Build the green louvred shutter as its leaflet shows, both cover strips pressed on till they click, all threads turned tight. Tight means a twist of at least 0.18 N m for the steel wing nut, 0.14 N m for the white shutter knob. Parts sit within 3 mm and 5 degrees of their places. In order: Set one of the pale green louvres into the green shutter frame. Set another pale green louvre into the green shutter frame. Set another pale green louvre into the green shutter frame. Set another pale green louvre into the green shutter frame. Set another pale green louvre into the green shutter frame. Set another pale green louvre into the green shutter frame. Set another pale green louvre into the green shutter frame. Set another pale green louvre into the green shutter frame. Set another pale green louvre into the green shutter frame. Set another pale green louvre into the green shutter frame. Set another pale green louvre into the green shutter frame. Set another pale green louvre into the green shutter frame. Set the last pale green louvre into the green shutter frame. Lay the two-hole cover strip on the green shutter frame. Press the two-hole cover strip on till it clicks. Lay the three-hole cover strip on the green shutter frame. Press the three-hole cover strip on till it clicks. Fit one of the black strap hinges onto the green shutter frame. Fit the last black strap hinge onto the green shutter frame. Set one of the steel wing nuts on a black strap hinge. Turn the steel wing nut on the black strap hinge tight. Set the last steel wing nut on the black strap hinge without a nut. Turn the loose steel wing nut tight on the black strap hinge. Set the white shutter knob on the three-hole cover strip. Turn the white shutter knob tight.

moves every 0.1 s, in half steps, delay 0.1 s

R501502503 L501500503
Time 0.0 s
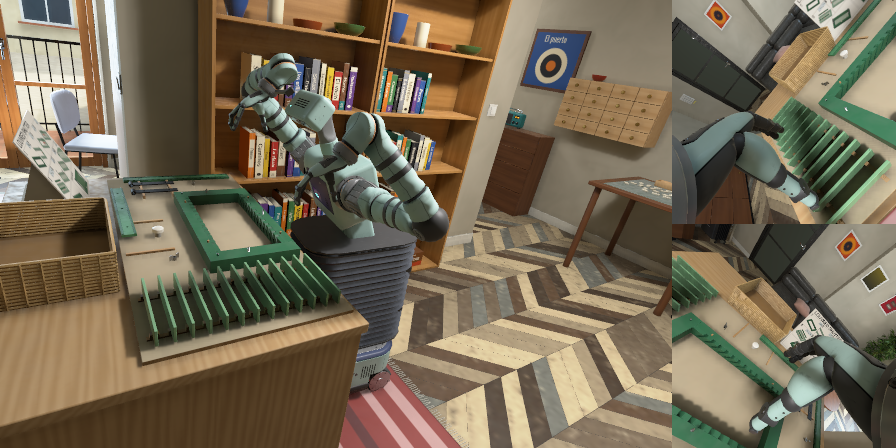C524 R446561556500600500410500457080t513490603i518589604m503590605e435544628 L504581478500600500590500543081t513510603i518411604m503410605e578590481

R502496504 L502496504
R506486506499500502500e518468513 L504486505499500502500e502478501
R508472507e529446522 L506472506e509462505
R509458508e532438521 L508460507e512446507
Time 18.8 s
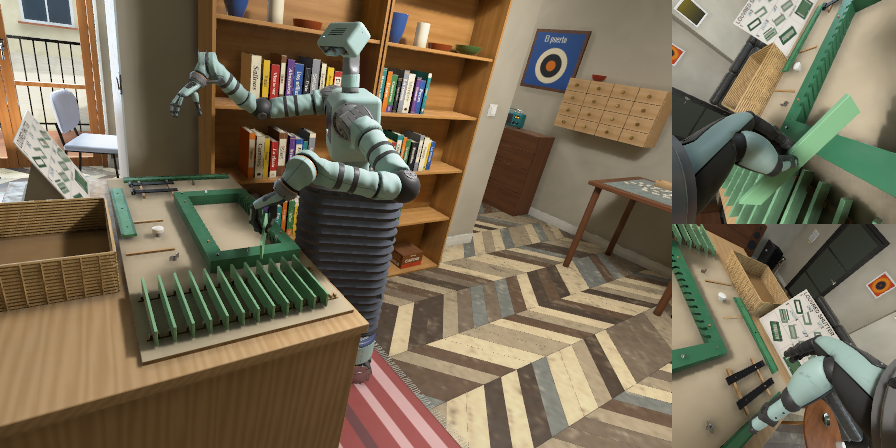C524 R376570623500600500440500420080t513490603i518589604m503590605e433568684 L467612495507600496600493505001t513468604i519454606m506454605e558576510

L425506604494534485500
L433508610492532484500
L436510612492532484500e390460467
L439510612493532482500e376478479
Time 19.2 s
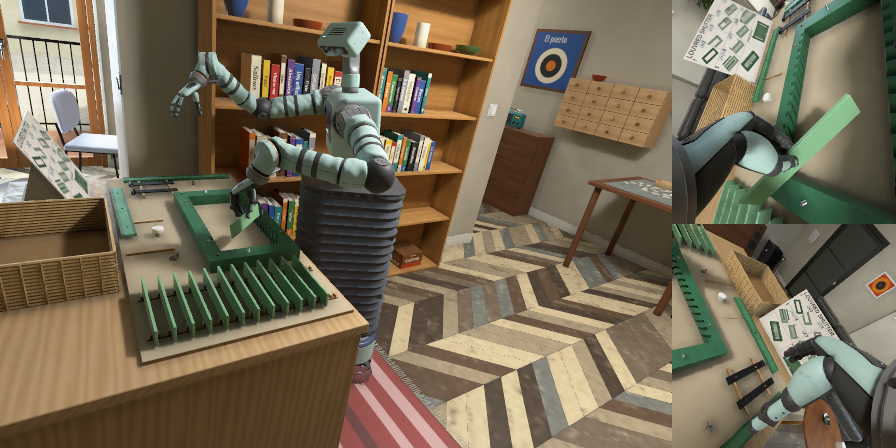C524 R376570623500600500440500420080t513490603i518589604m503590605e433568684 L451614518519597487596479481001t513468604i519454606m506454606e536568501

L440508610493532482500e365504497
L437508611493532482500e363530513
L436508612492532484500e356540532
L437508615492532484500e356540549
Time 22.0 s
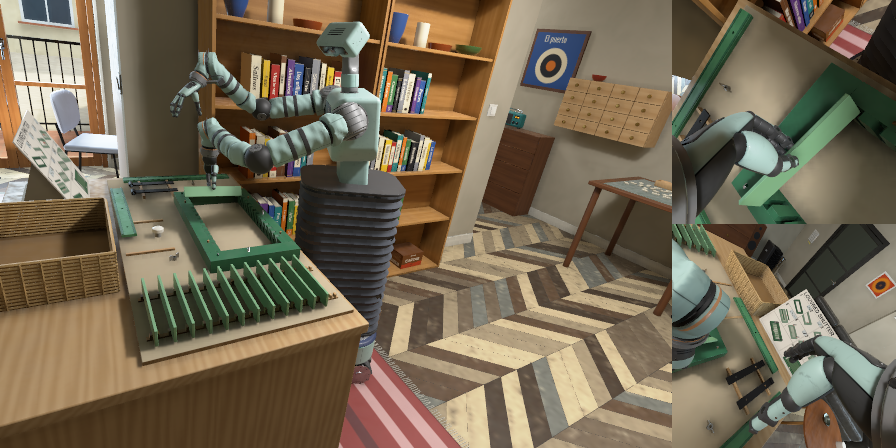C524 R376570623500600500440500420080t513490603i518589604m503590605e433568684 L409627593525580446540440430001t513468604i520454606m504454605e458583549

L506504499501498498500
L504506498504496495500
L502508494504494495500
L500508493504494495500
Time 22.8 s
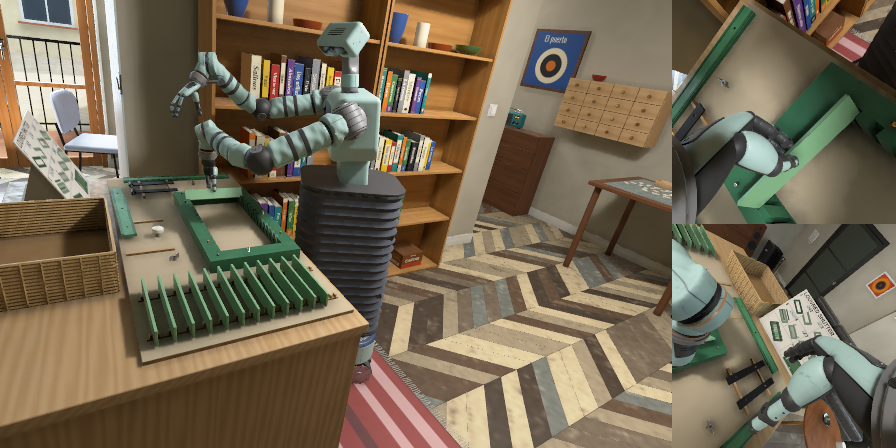C524 R376570623500600500440500420080t513490603i518589604m503590605e433568684 L409628592531581450541441430001t513468604i520454606m504454605e458583549

L505504494525498514500
L507506490530498517500
L508508489531500518500
L508510489531500518500e551542468
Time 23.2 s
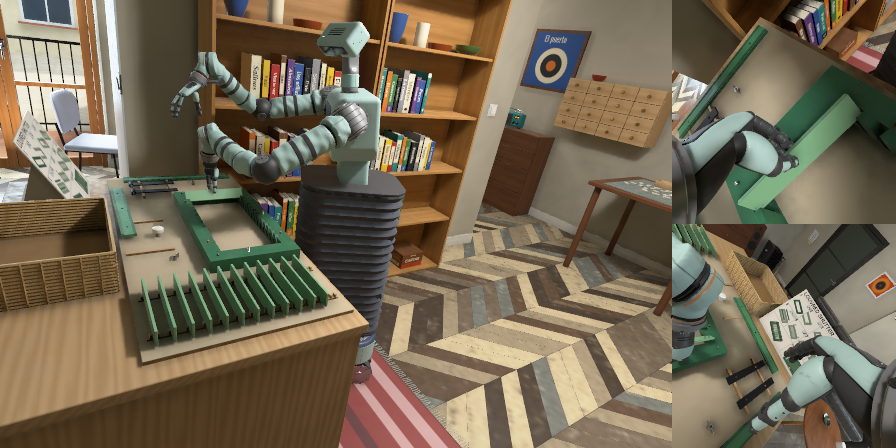C524 R376570623500600500440500420080t513490603i518589604m503590605e433568684 L410629590521592468547462420001t513468604i520454606m504454605e466590540

L508512489531498518500
L508514489530498517500t501487496i498509496m500507496
L508514489528500516500
L507514490524500515500
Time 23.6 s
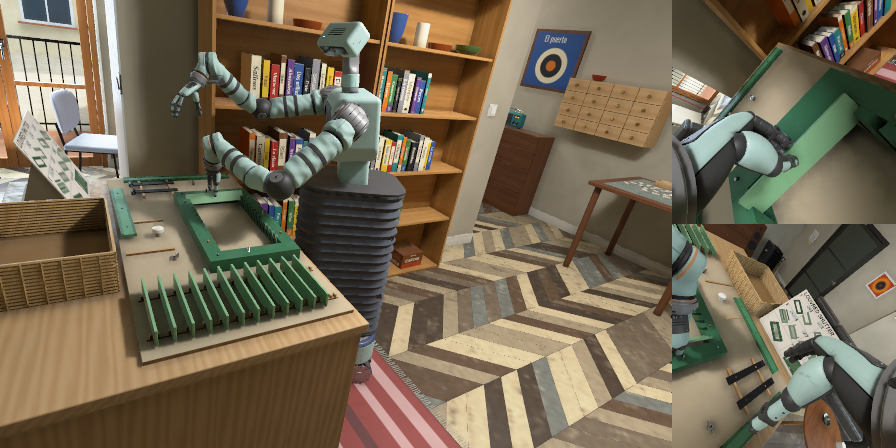C524 R376570623500600500440500420080t513490603i518589604m503590605e433568684 L411631588508599490551487415002t513468604i521454606m505454606e478598534

L505512494517500510500
L501510498509500504500
L502508501503500502500
hold
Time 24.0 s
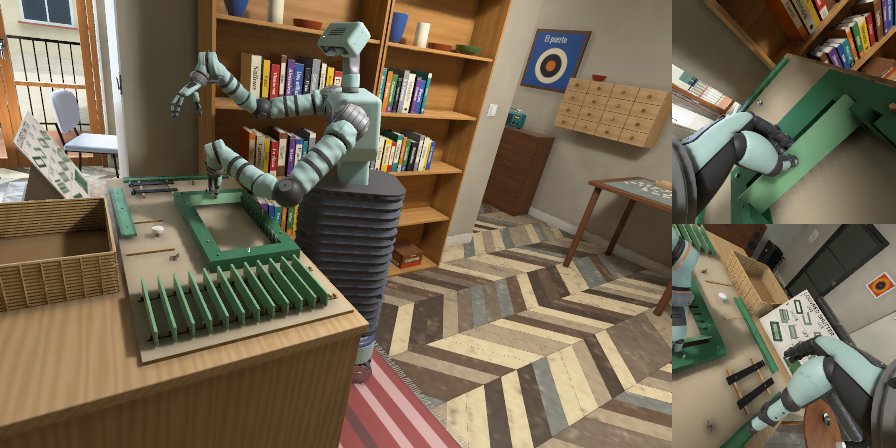C524 R376570623500600500440500420080t513490603i518589604m503590605e433568684 L412631588503600497552496414002t513467604i521452606m505453606e483601533

hold
Lt501491497i498508497m500507497
Lt500497499i499503499m500502499
Lt500501500i500499500m500499500
Lt500501500i500499500
Lt500501500i500498500m500497500
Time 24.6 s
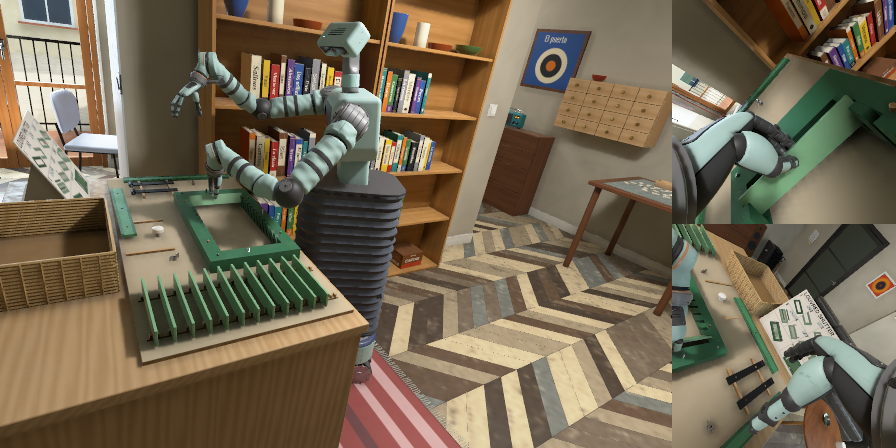C524 R376570623500600500440500420080t513490603i518589604m503590605e433568684 L412632588503600498552497414006t512470604i521451606m505453606e483601533

Lt500502500i500498500m500496500
L500506503t500503500i500497500m500494500
Lt500503500
Lm499492501
hold
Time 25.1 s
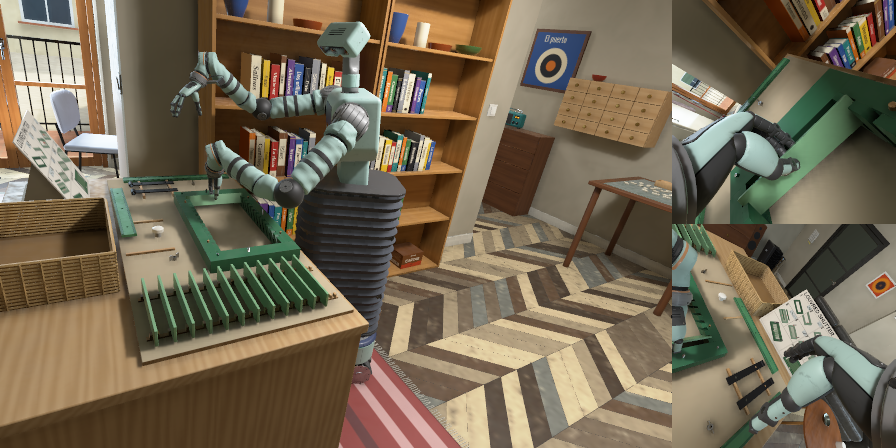C524 R376570623500600500440500420080t513490603i518589604m503590605e433568684 L412632587503600498552497414010t512473605i521448606m505452604e483602533

L499502504t500499500i500499500m499491502
L493482512i500498500
L492460514i500499500m500490503
L508448489500494500500m500496501
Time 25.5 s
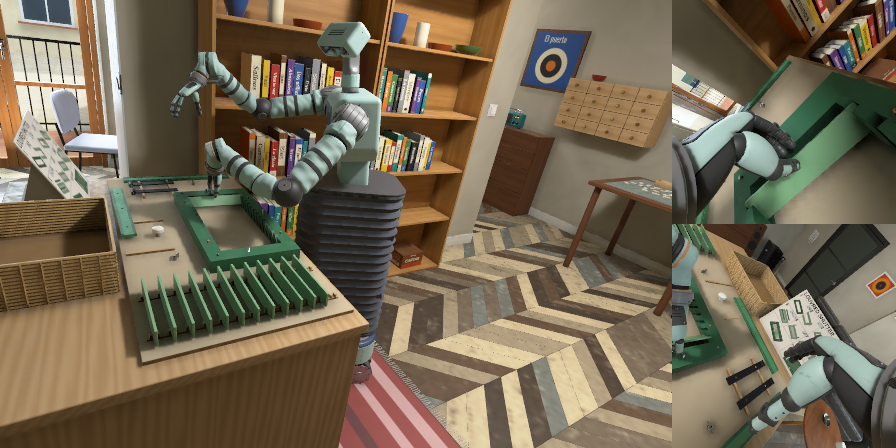C524 R376570623500600500440500420080t513490603i518589604m503590605e433568684 L411627589503600498551497414015t512472605i521447606m504444606e481599533

L529446452499484502500m501503500
L548462419499476502500t500501500i499501500m501505499e556480439
L558482399500470500500i499501499m501505499e581486435
L560492393500466500500i499501499e593480435
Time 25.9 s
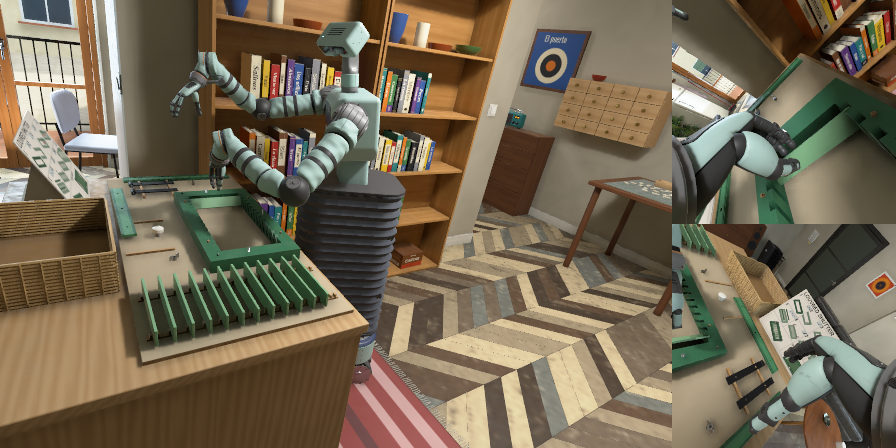C524 R376570623500600500440500420080t513490603i518589604m503590605e433568684 L419619573502600498566497425013t512473605i520448606m505447606e493595520

L560494393500466500500e597474440
L559494394500466500500e599470451
L560494393500466500500e600468460
L560492393500466500500e598464469
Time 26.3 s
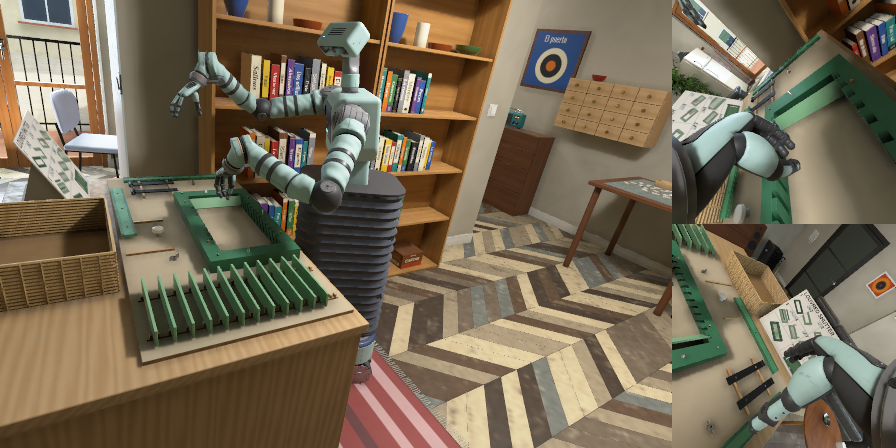C524 R376570623500600500440500420080t513490603i518589604m503590605e433568684 L432617549501600500583499444012t512473605i520448605m505448606e517590509

L560494393498466499500e593466479
L561494391498466499500e590470490
L560494393498464499500e584476498
L559492392497464500500e578480503
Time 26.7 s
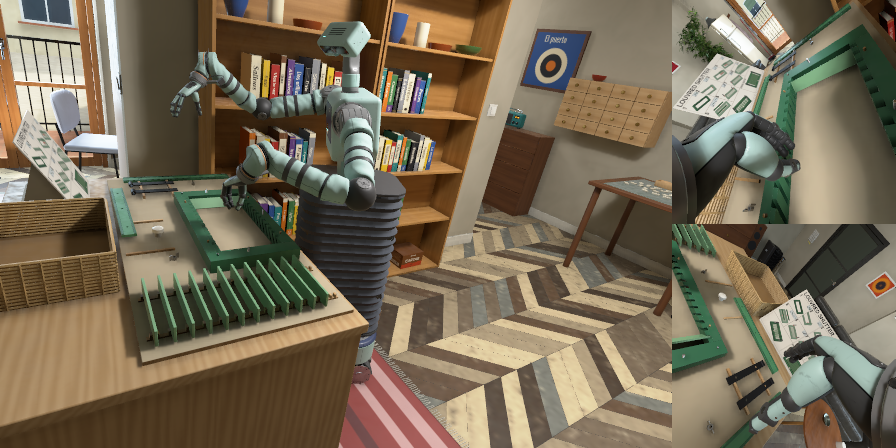C524 R376570623500600500440500420080t513490603i518589604m503590605e433568684 L445615525501600501595499468012t512473605i520448605m505448606e538585507

L559492392499466502500e567482507
L560494393500466500500e560486510
L563494392498464499500e553488512
L571496398498464499500e552492517
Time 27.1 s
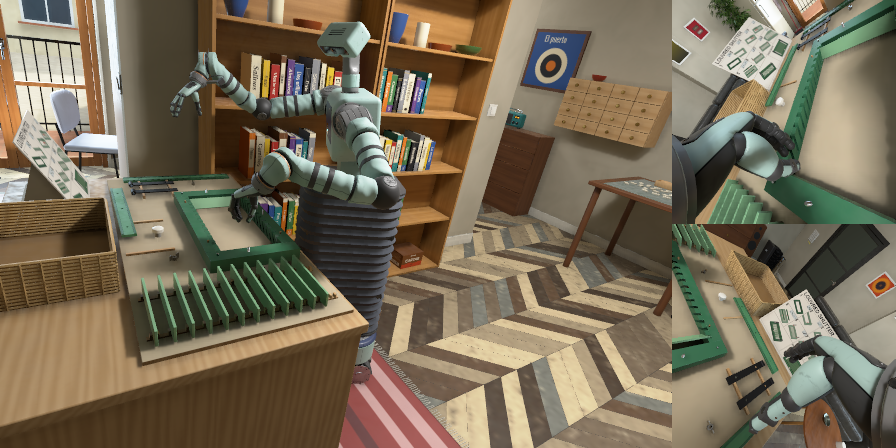C524 R376570623500600500440500420080t513490603i518589604m503590605e433568684 L458613501500600501600500494012t512473605i520448605m505448606e552583510

L582500407497462500500e555496524
L596506422498460499500e562500531
L605512436498460499500
L613518452498460499500
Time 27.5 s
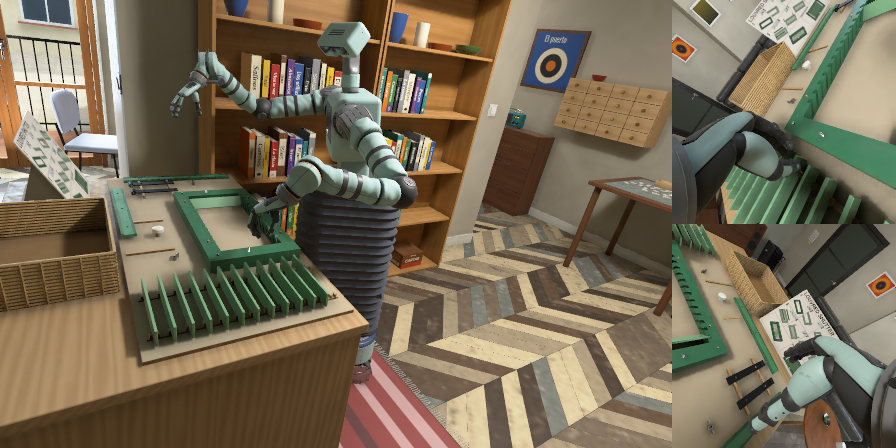C524 R376570623500600500440500420080t513490603i518589604m503590605e433568684 L478614483499600501597500523012t512473605i520448605m505448606e566584518

L618522466498460499500
L612524477498464499500e560510563
L599528481498470499500
L564534488500480497500
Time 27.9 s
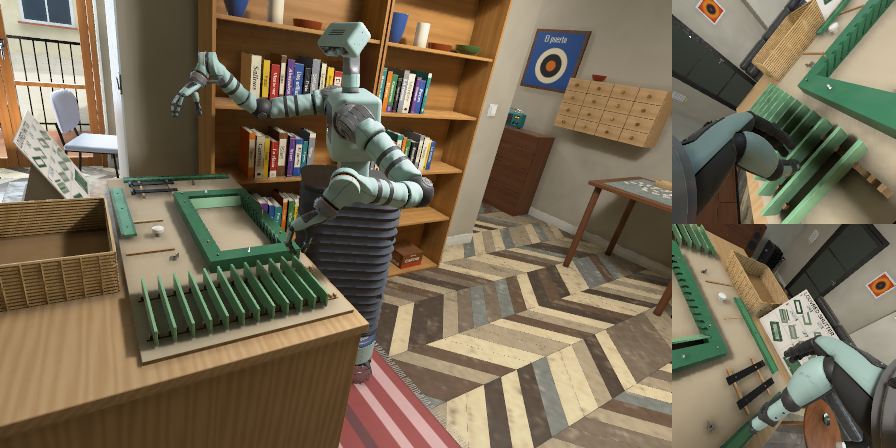C524 R376570623500600500440500420080t513490603i518589604m503590605e433568684 L502618477499600501588501548012t512473605i520448605m505448606e579586532

L528536496500490497500
L510524500
hold
L502502501
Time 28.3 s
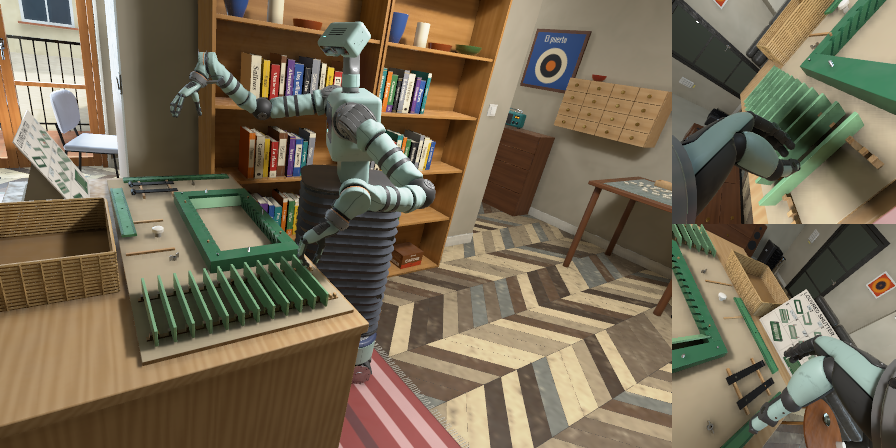C524 R376570623500600500440500420080t513490603i518589604m503590605e433568684 L505623476500600501586500552012t512473605i520448605m505448606e580589535

hold
L503504502t501503500i500498500m500497500
L503520502i500497500
L503538500
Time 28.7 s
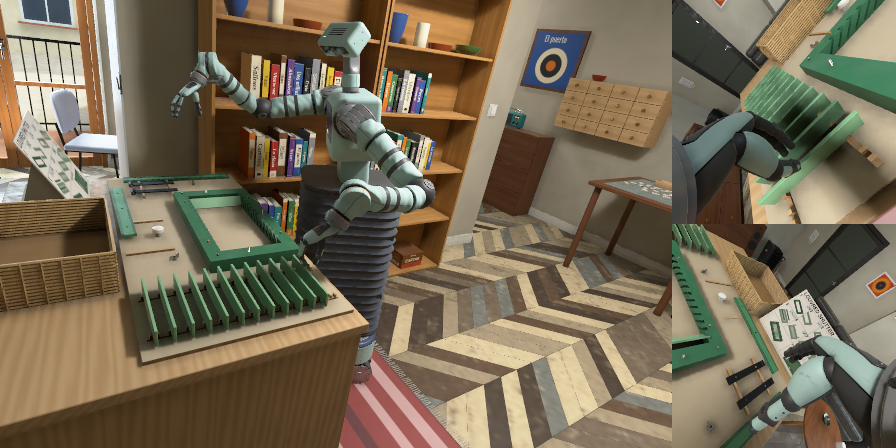C524 R376570623500600500440500420080t513490603i518589604m503590605e433568684 L505625476500600501586500552016t513475605i520446605m505446606e580590535

L503542500
L502536501t500501500
L503522502497502500500
hold
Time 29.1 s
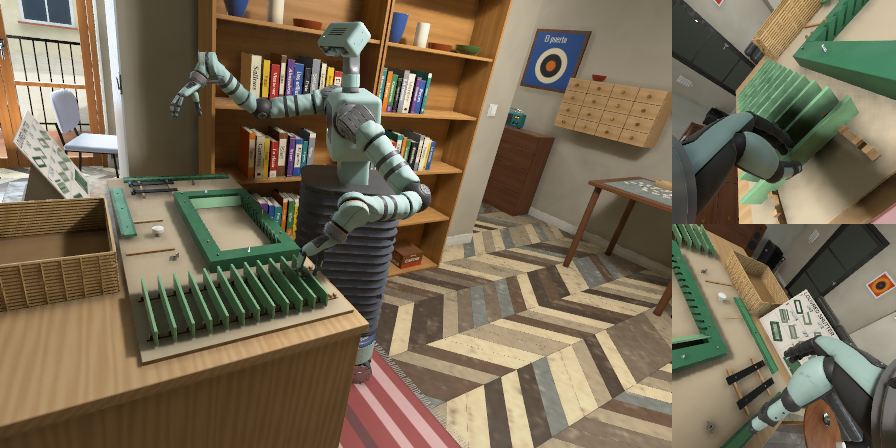C524 R376570623500600500440500420080t513490603i518589604m503590605e433568684 L506633475500600500586500551018t513476605i520445605m505445606e578594537

L500500503500500500500
hold
hold
Lt500497500i500502500m500504499
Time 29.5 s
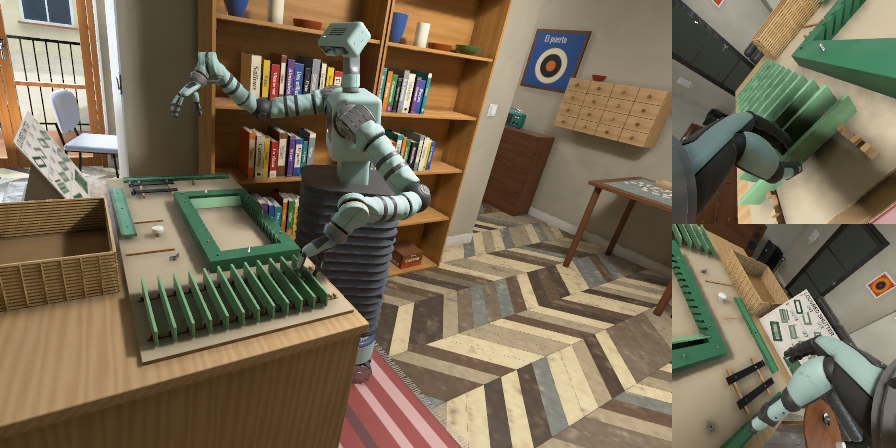C524 R376570623500600500440500420080t513490603i518589604m503590605e433568684 L506633476500600500586500551019t513476605i520445605m505445606e578594537

Lt500495500i500504500m500506499
Lt500495500i500504500
Lt500495500i500504500m500505500
Lt500495500i500505500m500504500
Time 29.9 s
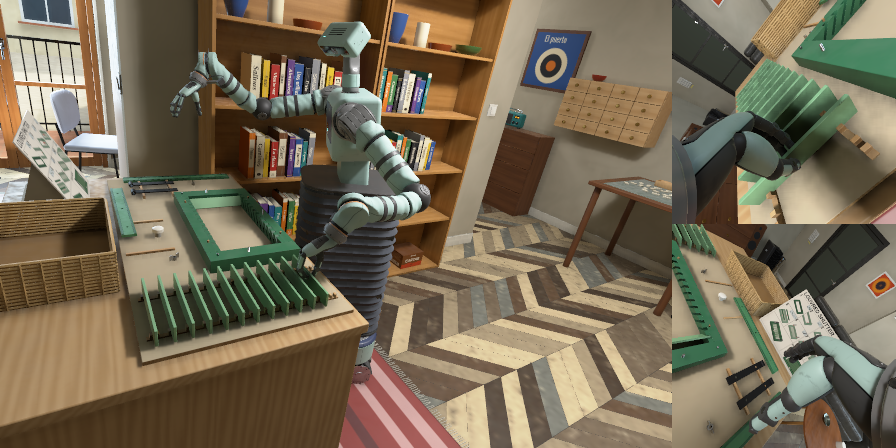C524 R376570623500600500440500420080t513490603i518589604m503590605e433568684 L506633476500600500586500551008t513471605i520449605m505451605e578594537

Lt500495500m500504500
Li500505500
Lt500501500i500505500m500499500
Lt500497499i500501500m500501500
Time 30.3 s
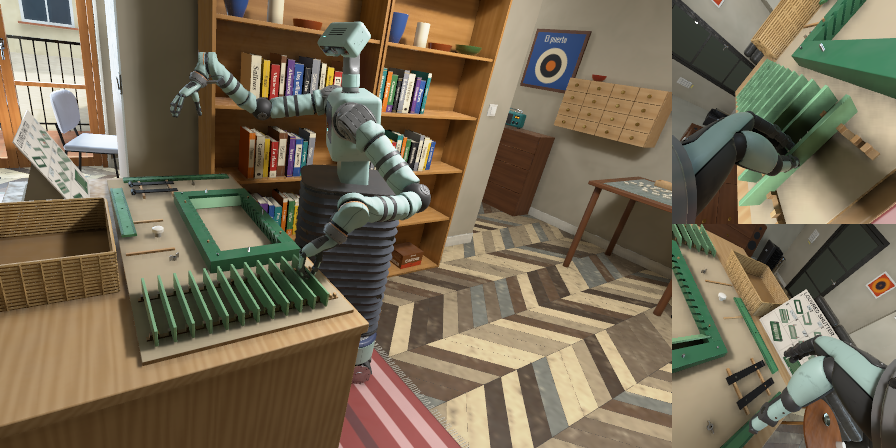C524 R376570623500600500440500420080t513490603i518589604m503590605e433568684 L506633476500600500586500551004t513470605i520454606m506453606e578594537

Lt500491497i499502498m500504498
Lt501485495i499504497m499506497
Lt501484494i498506497m499507496
L502498501m499507497
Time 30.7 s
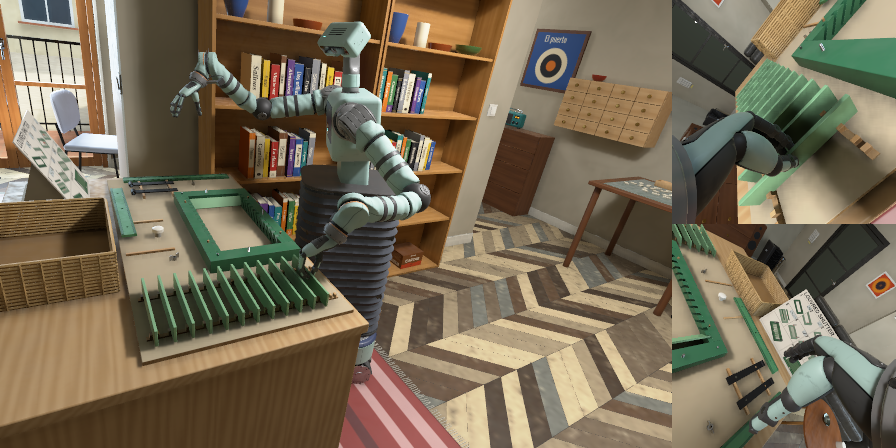C524 R376570623500600500440500420080t513490603i518589604m503590605e433568684 L506633476500600500586500551001t513468604i520453605m505454605e578594537

L502478501t502486495e503490492
L500456503
L499438504
L491430506500504500500
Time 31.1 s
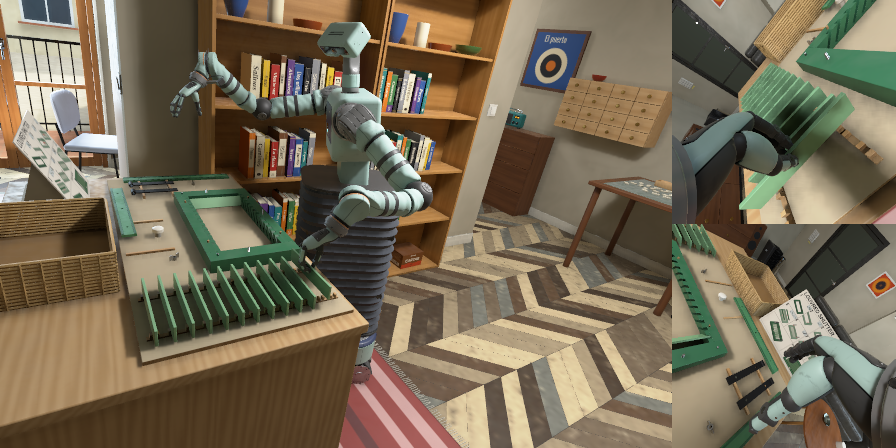C524 R376570623500600500440500420080t513490603i518589604m503590605e433568684 L505624476500600500586500551001t513467604i519453605m505454605e580589535

L454444511500516500500
L416462519500526500500e460478440
L396476525500532500500e441488436
L391482529500536500500
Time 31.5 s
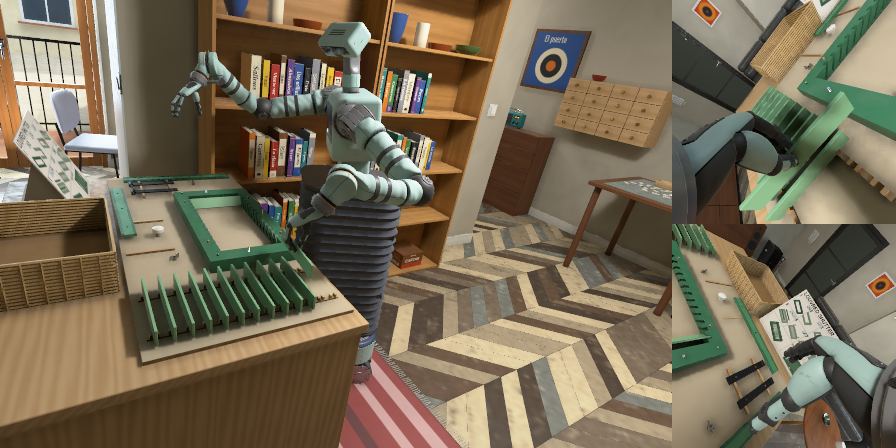C524 R376570623500600500440500420080t513490603i518589604m503590605e433568684 L489614479501600500594499535001t513467604i519453605m505454605e573584523

L392486541498536499500
L398490556498536496500
L409494572496536492500
L421500586494536488500e428472456
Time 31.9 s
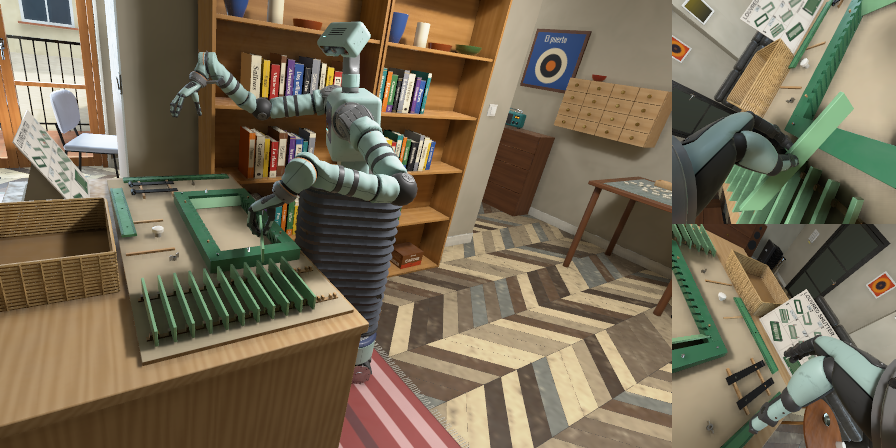C524 R376570623500600500440500420080t513490603i518589604m503590605e433568684 L466612491505600497600495508001t513467604i519453605m505454605e557579510

L430504597494536485500e424472461
L437508605492534484500t501487495e418466463
L443510607492532481500e408462466
L444510608493532482500e395466474
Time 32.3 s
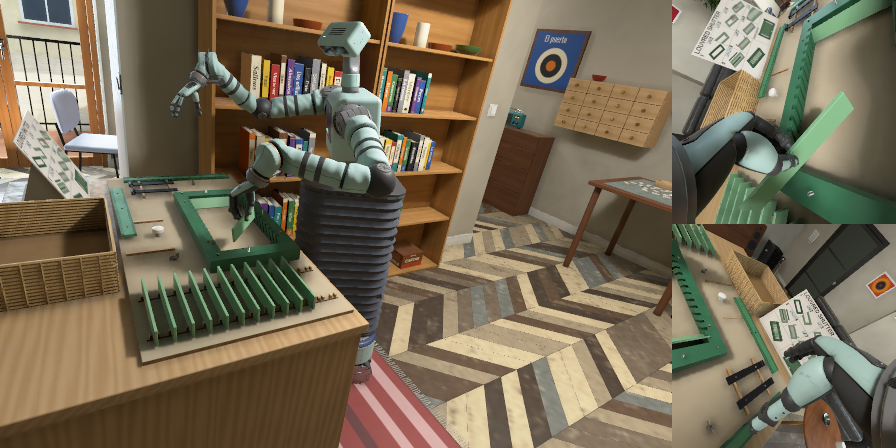C524 R376570623500600500440500420080t513490603i518589604m503590605e433568684 L452613513517598488597481483001t513467604i519453605m505454605e539572502

L444510608493532482500e384482485
L447508608493530482500e377506501
L446508609492530484500e370526517
L445510611492532484500e365534534
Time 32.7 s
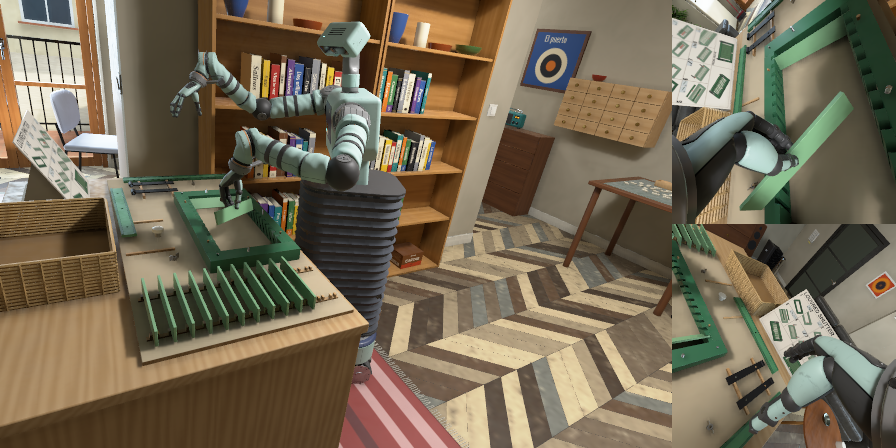C524 R376570623500600500440500420080t513490603i518589604m503590605e433568684 L440615535527593476586465463001t513467604i519453605m505454605e512572502

L443510610493534482500e364530548
L444508608493532482500e369522562
L446508609492532481500e373516573
L447508610490532483500e382508584
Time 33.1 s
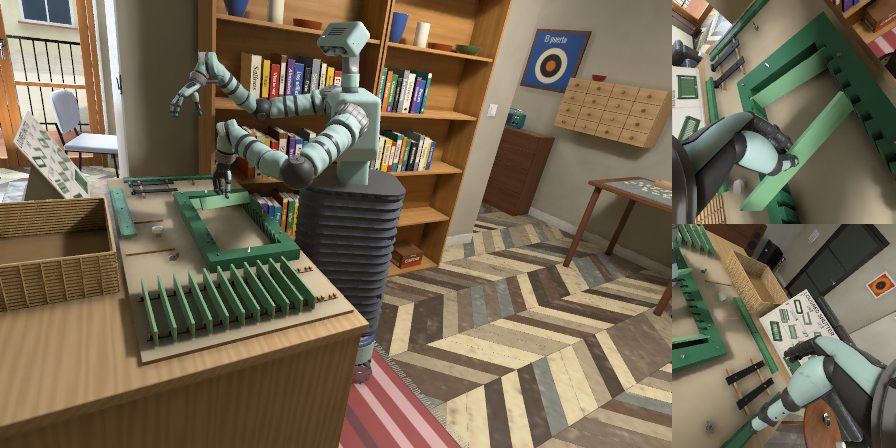C524 R376570623500600500440500420080t513490603i518589604m503590605e433568684 L427617559533586462568450446001t513467604i519453605m505454605e483578516

L446510609492532484500e392502594
L448510606492530484500e403498603
L454514598494528485500t500487495m500507496
L461516583494524488500
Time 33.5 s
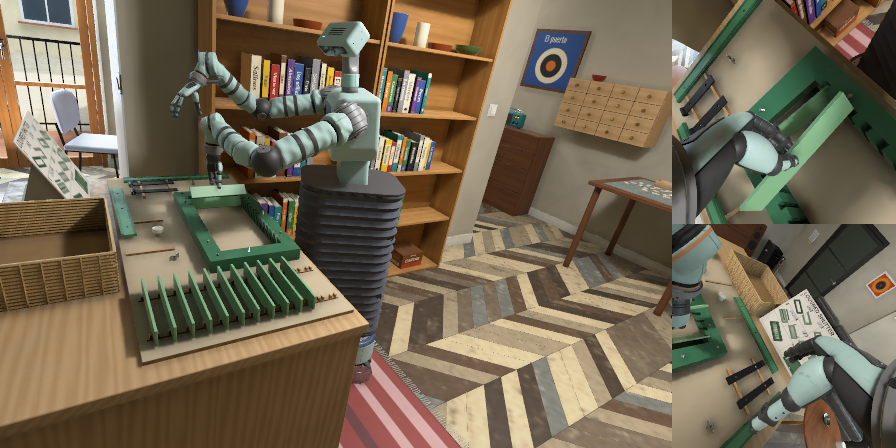C524 R376570623500600500440500420080t513490603i518589604m503590605e433568684 L415619581534579448547438437001t513467604i519453605m505454605e461579538

L474524551498516493500
L490530520
L499522504502502501500
L503510500
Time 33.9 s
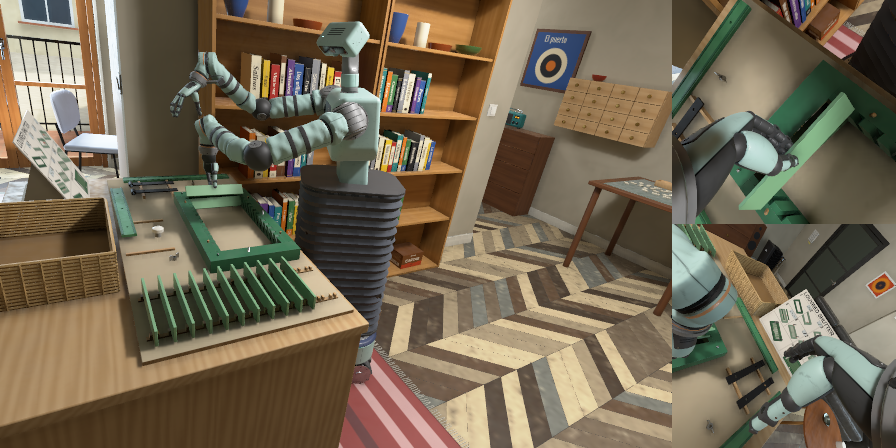C524 R376570623500600500440500420080t513490603i518589604m503590605e433568684 L411624588533576445539435435001t513467604i519453605m506454605e457580547

hold
hold
L503502500500504503500
L506502499500508503500
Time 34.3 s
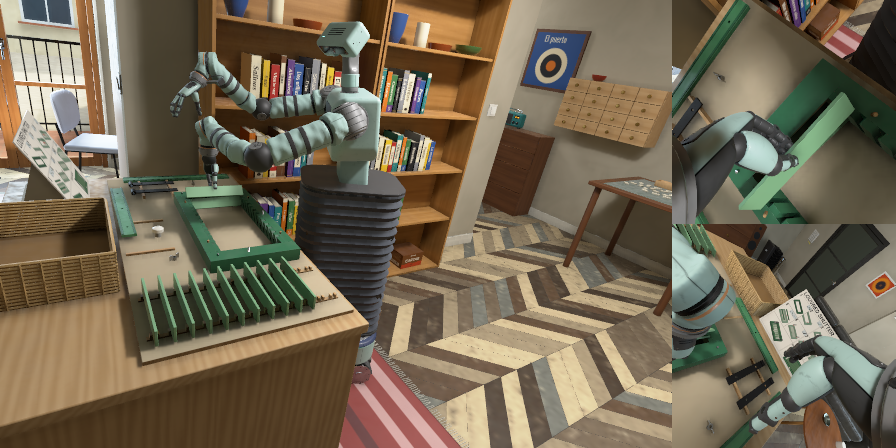C524 R376570623500600500440500420080t513490603i518589604m503590605e433568684 L411624588532577444539436434001t513467604i519453605m506454605e458581547

L507502500502510501500
L507502498502510501500
L506506495
L505510494
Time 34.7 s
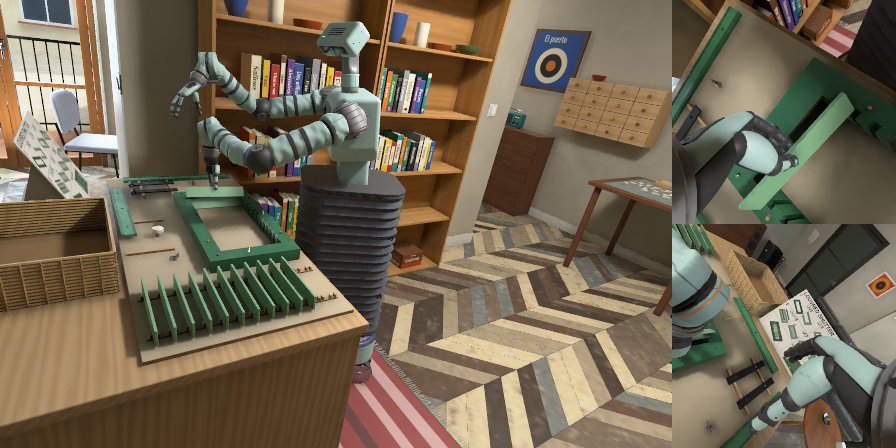C524 R376570623500600500440500420080t513490603i518589604m503590605e433568684 L412625587527578443535437431001t513467604i519453605m506454605e459582545

L504510495
L505506496
L507504498
L507504500
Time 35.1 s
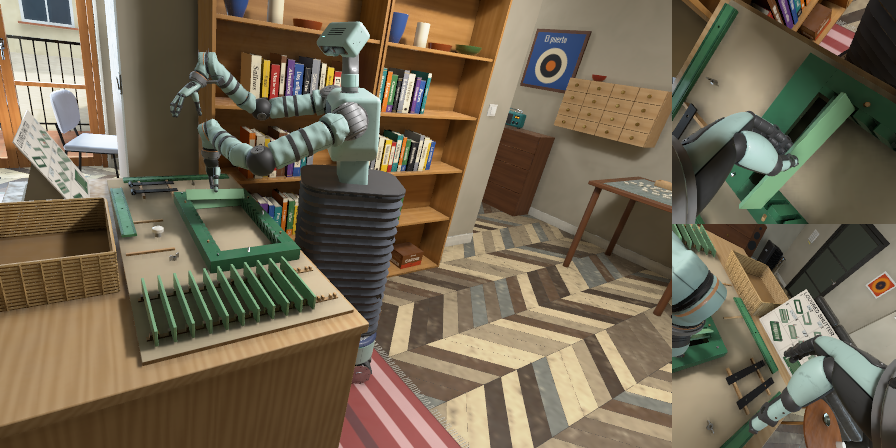C524 R376570623500600500440500420080t513490603i518589604m503590605e433568684 L413626586527578443535437431001t513467604i519453605m506454605e460583544

L506504502500498497500
L504506498501496496500
L501508496504496495500
L500508493504496495500
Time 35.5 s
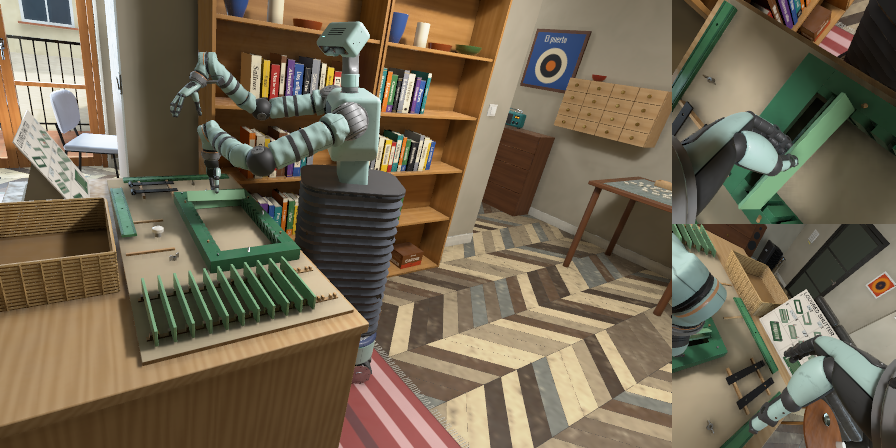C524 R376570623500600500440500420080t513490603i518589604m503590605e433568684 L413628586531577445535437431001t513467604i519453605m506454605e460583544

L501504496502496497500
hold
hold
L504502498512500507500
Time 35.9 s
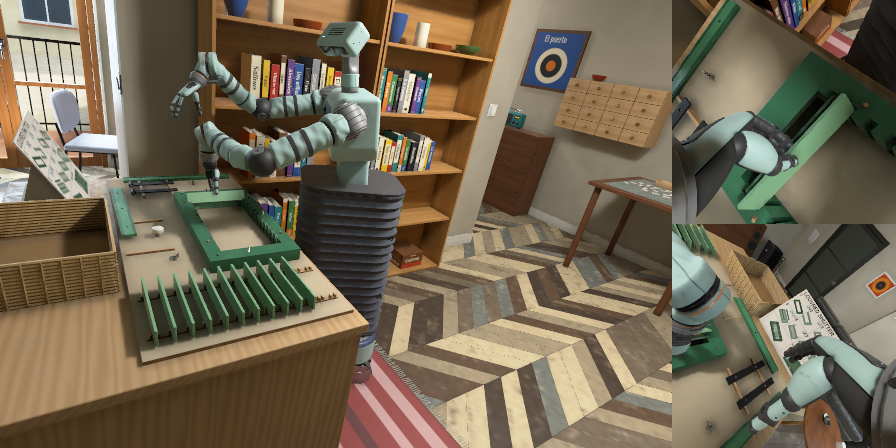C524 R376570623500600500440500420080t513490603i518589604m503590605e433568684 L413628585533578446535437431001t513467604i519453605m506454605e460583544

L508504493526498515500
L508506489532498517500e545538464
L508510486532498517500
L508512486531498518500
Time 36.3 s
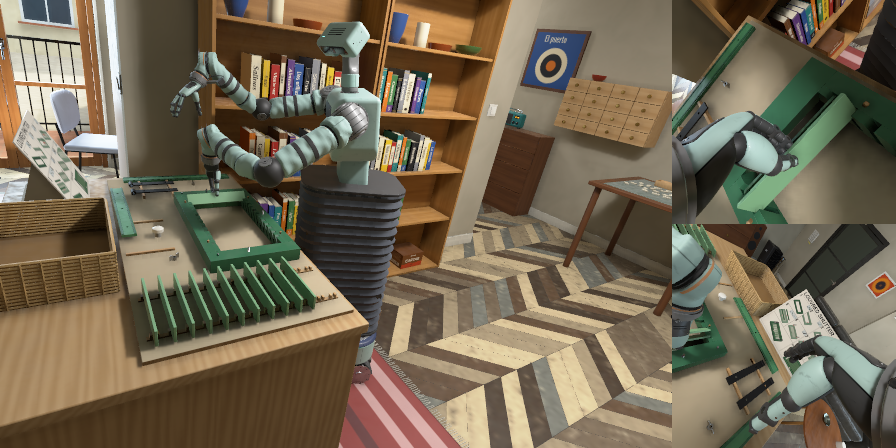C524 R376570623500600500440500420080t513490603i518589604m503590605e433568684 L414629584524591466543459420001t513467604i519453605m506454605e470591536

L510514487531498518500
L511516488531498516500
L510516490528500516500t500488496m498509496
L507514490523500512500
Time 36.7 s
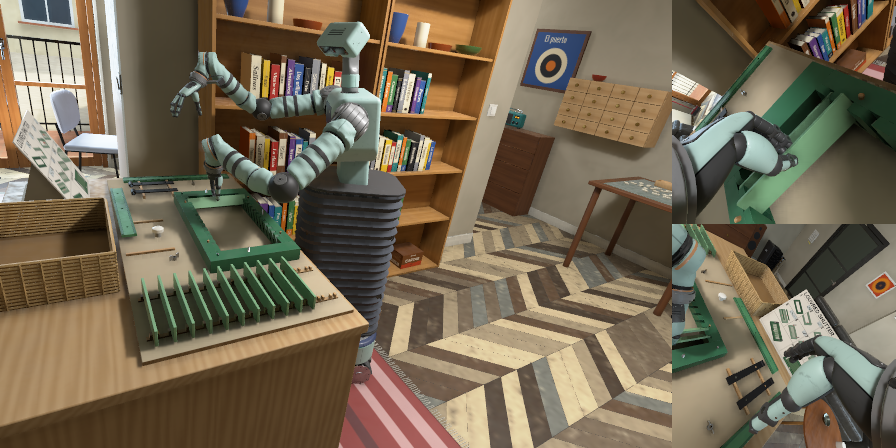C524 R376570623500600500440500420080t513490603i518589604m503590605e433568684 L415632581512599487547483413002t513467604i519452605m506453606e482599531

L506512492517498510500
hold
L502506501503500502500
hold
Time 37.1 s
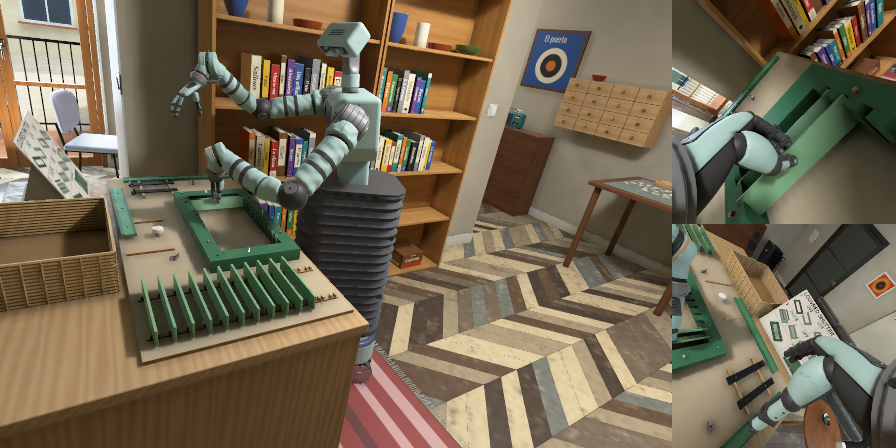C524 R376570623500600500440500420080t513490603i518589604m503590605e433568684 L416633580507600495548492413002t512466604i519451606m504453606e486601530

hold
Lt501495498i500505498m500505497
Lt500499500i500501500m500501500
Lt500501500i500499500m500499500
Lt500501500i499498500m500498500
Lt500502500i499498500m500498500
